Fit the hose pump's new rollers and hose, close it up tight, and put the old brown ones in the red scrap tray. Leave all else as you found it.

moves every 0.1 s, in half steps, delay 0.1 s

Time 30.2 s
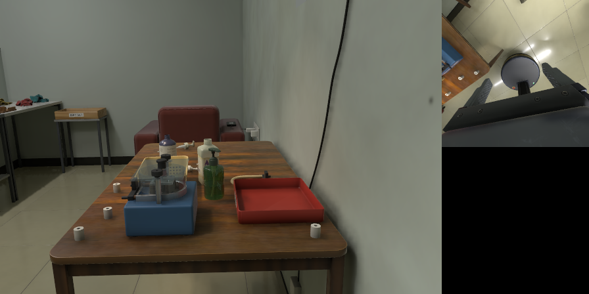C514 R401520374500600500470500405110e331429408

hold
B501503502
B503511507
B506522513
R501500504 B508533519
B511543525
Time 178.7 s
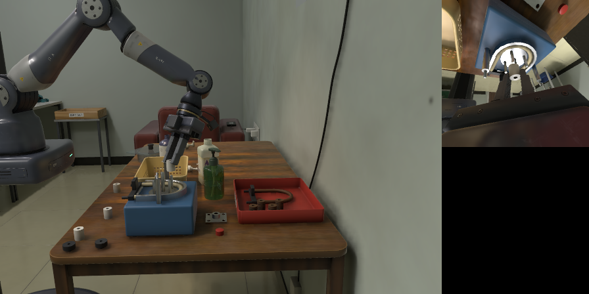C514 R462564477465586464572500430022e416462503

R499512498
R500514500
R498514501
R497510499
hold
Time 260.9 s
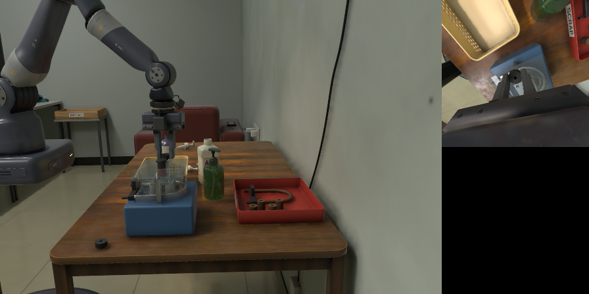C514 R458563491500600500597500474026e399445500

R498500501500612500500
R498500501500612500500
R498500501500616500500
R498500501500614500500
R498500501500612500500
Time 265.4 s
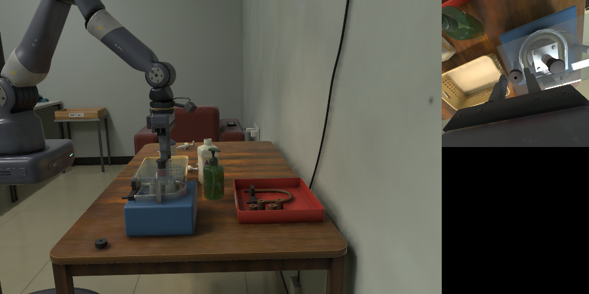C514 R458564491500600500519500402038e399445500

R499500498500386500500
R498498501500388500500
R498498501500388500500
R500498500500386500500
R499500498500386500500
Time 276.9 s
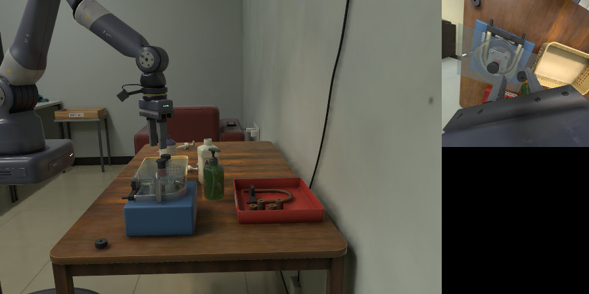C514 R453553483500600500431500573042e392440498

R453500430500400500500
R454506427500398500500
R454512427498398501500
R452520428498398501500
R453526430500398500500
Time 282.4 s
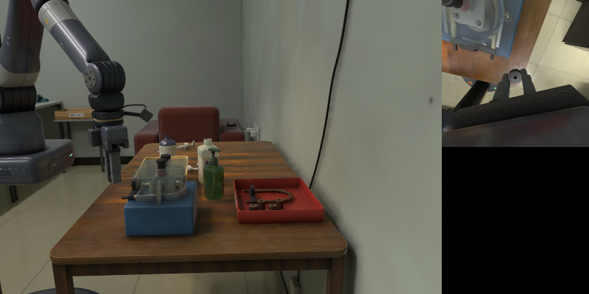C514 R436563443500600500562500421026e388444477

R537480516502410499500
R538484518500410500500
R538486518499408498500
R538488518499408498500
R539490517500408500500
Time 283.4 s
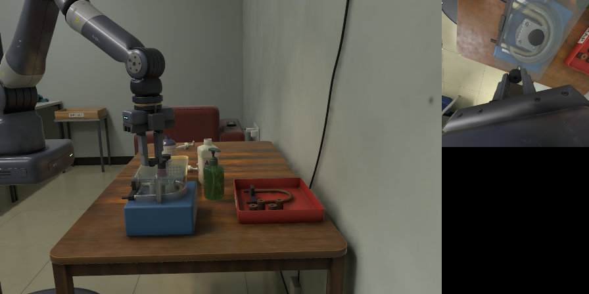C514 R456557452500600500574500568026e396447482

R506502503
hold
R498498501500500500500
hold
R497502499
R497508499
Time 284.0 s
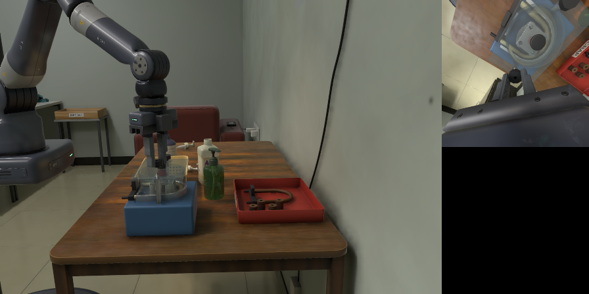C514 R458558453500600500562500579026e398448482

R497512499
R497514499
R497516499
R498518501
R498514501
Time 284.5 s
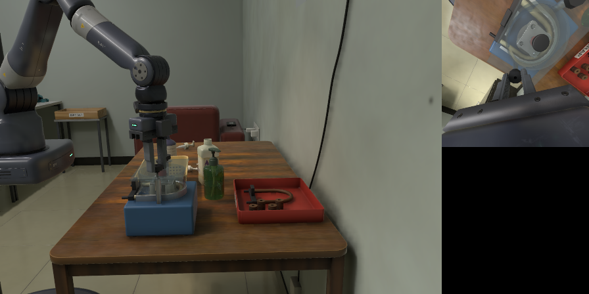C514 R458561453500600500562500579026e399450481

R498508501
hold
hold
R498504501500546500500
R498504501500594500500
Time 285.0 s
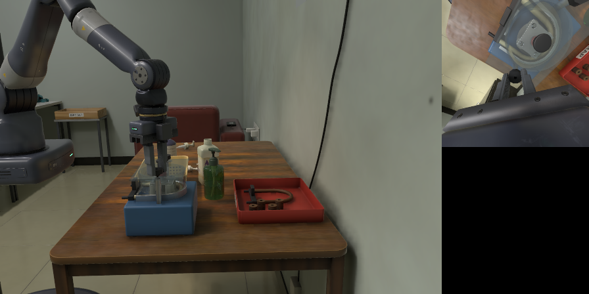C514 R458563453500600500572500570026e400450481

R498504501500612500500
R498504501500612500500
R499504503500614500500
R499504503500614500500
R499504503500614500500
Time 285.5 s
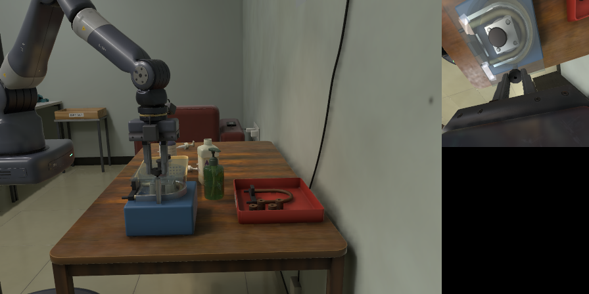C514 R458563453500600500599500484026e400450481

R499504503500612500500
R499504503500616500500
R501504502500614500500
R501504502500614500500
R501504502500614500500
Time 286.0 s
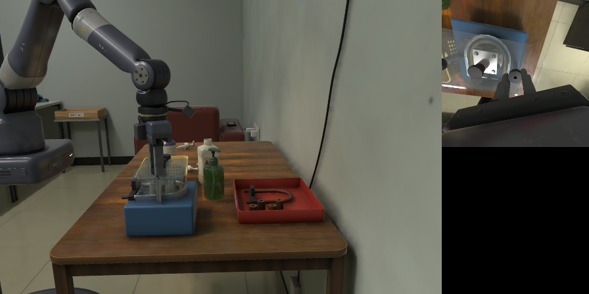C514 R458563453500600500536500407026e400450481

R501504502500614500500
R501502502500616500500
R501502502499614498500
R501502502499616498500
R500502500500614500500
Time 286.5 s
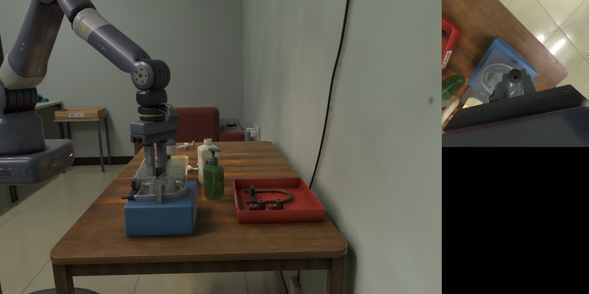C514 R458563453500600500437500423026e400450481

R500502500500616500500
R500502500499616498500
R500502500500614500500
R500502500500614500500
R500502500500612500500
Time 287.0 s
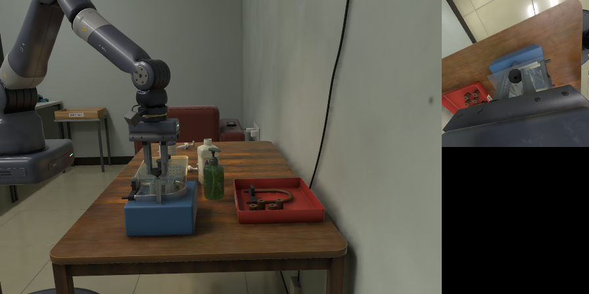C514 R458563453500600500404500527026e400451481

R500502500500614500500
R498502501500616500500
R498502501500616500500
R498502501500614500500
R498502501500616500500
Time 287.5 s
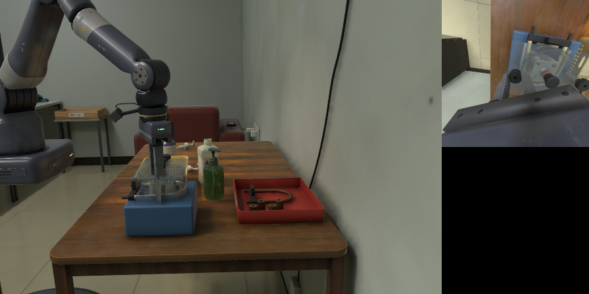C514 R458563453500600500466500594026e400450481

R498502501500606500500
R498502501500568500500
hold
hold
R498502501500502500500
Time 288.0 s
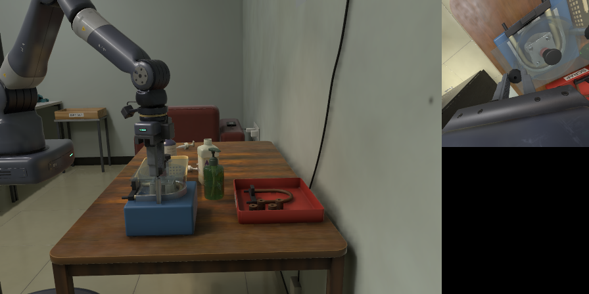C514 R458563453500600500526500597026e400450481

hold
hold
R498502501500500500512
hold
hold
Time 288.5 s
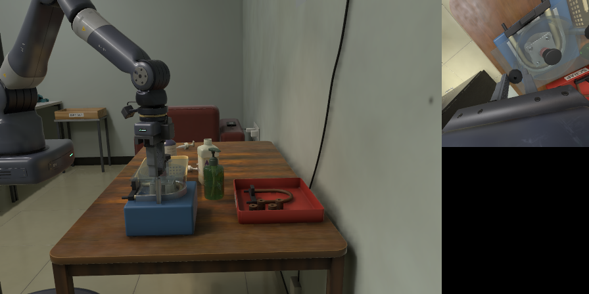C514 R458563453500600500526500596034e400450481

hold
R498498501500492500500
R500498500500452500500
R500498500500410500500
R498500501500390500500
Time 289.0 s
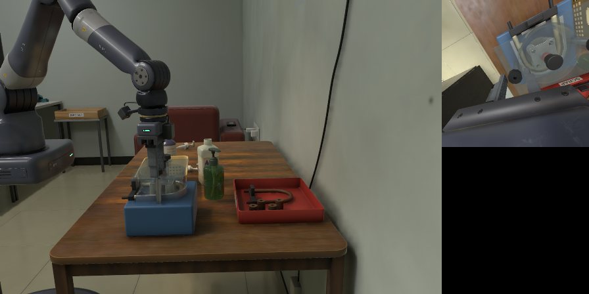C514 R458563453500600500503500600038e400451481

R498500501500388500500
R498498501500388500500
R499498498500386500500
R499498498500388500500
R498498501500386500500
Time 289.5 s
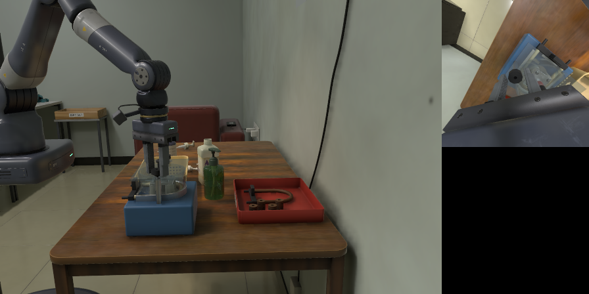C514 R458563453500600500410500543038e400451481

R498498501500386500500
R498498501500386500500
R498500501500386500500
R498498501500386500500
R497498499500386500500
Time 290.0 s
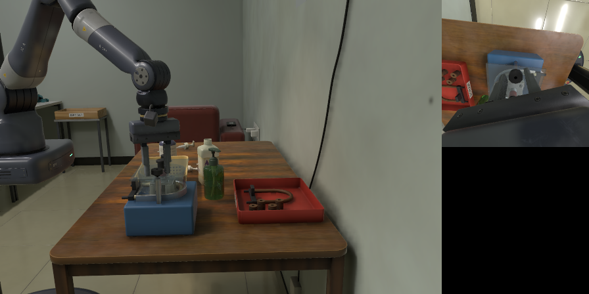C514 R458563453500600500413500451038e400451481

R499498498500388500500
R500500500500386500500
R498500501500386500500
R498498501500388500500
R498498501500388500500
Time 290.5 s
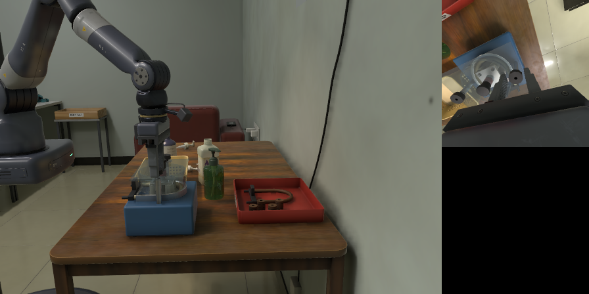C514 R458563453500600500500500400038e400451481

R498498501500386500500
R498500501500386500500
R497498499500388500500
R499498498500388500500
R500498500500388500500
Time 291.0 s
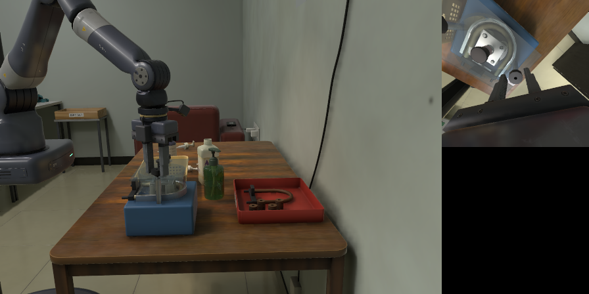C514 R458563453500600500587500450038e400451481

R498500501500386500500
R498498501500386500500
R497498499500394500500
R498498501499436498500
R498500501499476498500
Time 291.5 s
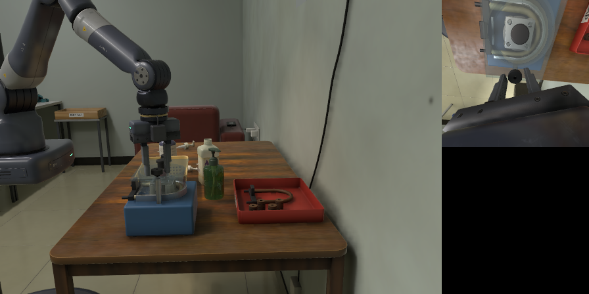C514 R458563453500600500589500545038e400451481

R498500501500496500500
hold
hold
R500498500500500500462
hold
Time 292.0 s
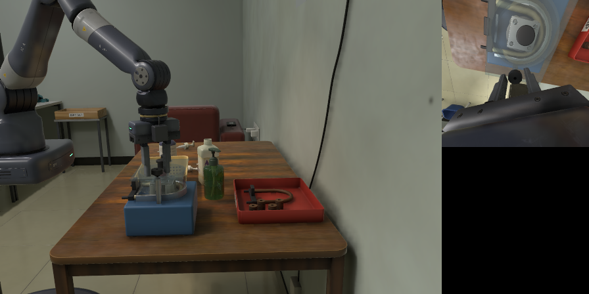C514 R458563453500600500587500549038e400451481

hold
hold
R500498500500508500500
R500498500499546498500
R500498500499590498500
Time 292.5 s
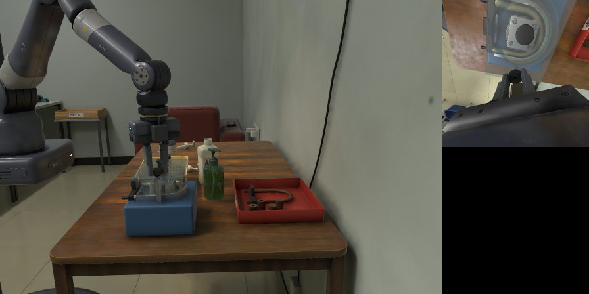C514 R458563453500600500590500544026e400451481

R500498500500610500500
R500498500500614500500
R500498500499614498500
R500498500499614498500
R500498500500614500500
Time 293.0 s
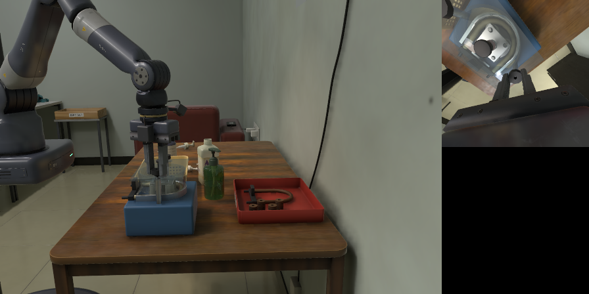C514 R458563453500600500579500438026e400451481

R500498500500614500500
R500498500499614498500
R500498500500614500500
R500498500500614500500
R500498500500612500500
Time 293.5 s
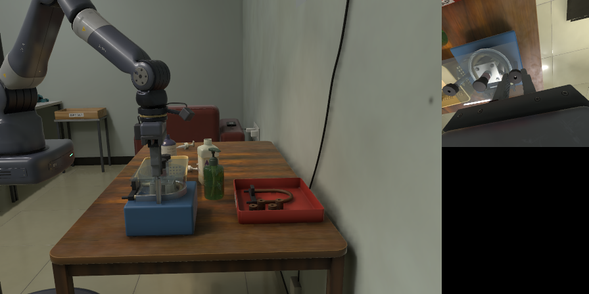C514 R458563453500600500485500401026e400451481

R500498500500614500500
R500498500500614500500
R498498501500612500500
R498498501500612500500
R498498501500614500500
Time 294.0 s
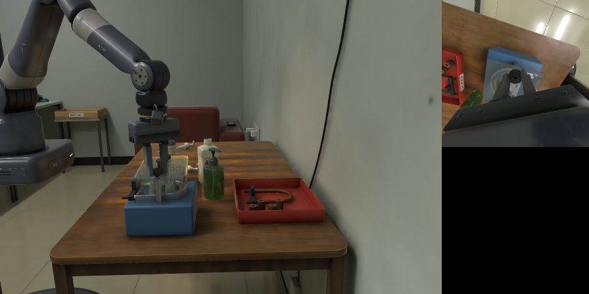C514 R458563453500600500411500454026e400451481

R500498500500614500500
R500498500500614500500
R500498500500616500500
R500498500500614500500
R498500501500614500500
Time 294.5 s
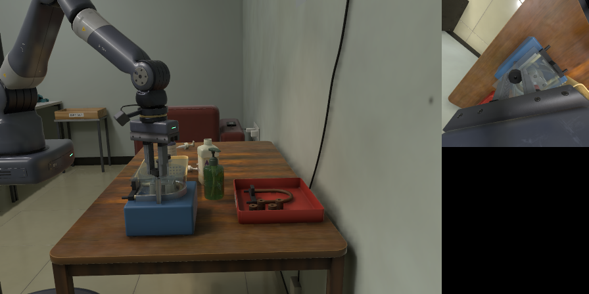C514 R458563453500600500417500556026e400451481

R498500501500612500500
R498500501500614500500
R500500500500612500500
R500500500500606500500
R500500500500568500500
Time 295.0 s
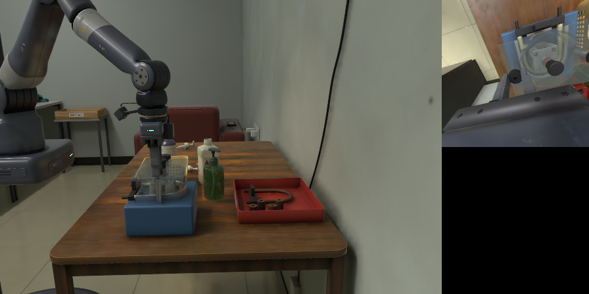C514 R458563453500600500506500600026e400451481

hold
hold
R500498500500500500500
hold
R498498501500500500512
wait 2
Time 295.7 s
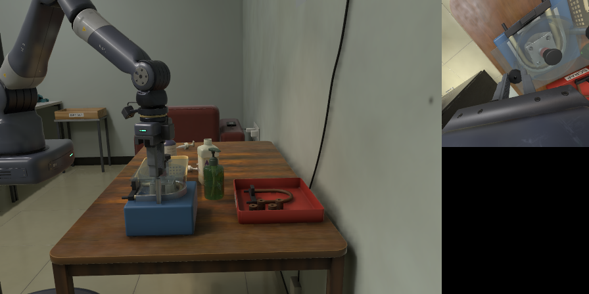C514 R458563453500600500527500596031e400451481

R500500500
R500500500500490500500
R498500501500452500500
R498498501500412500500
R498498501500392500500
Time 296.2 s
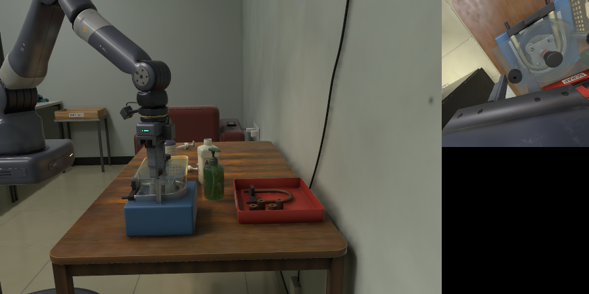C514 R458563453500600500511500599038e400451481

R498498501500386500500
R497498499500386500500
R497498499500386500500
R498500501500388500500
R500500500500386500500
